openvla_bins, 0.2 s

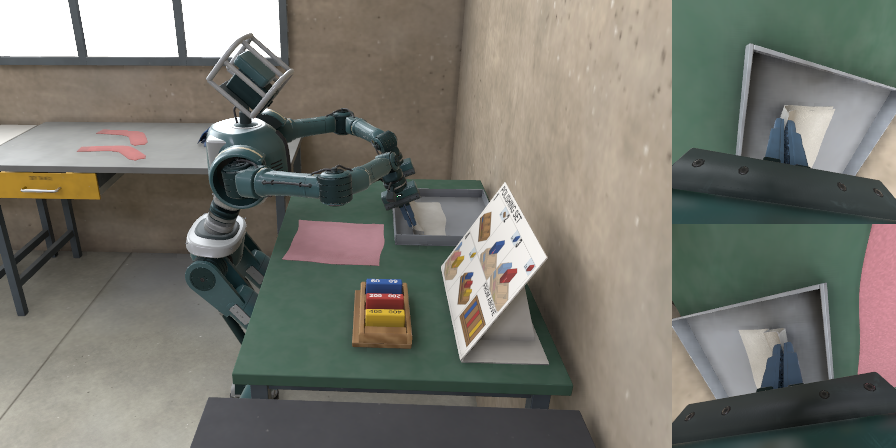R 237 -6 1863, 40 85 35, -91 35 21, 2. L 248 -101 2077, 39 84 37, 92 -33 -21, 3. Base. Camera 830, -1 -91 -42

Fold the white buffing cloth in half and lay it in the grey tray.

121 135 132 128 126 130 0 121 136 132 128 127 129 14 128 128 128
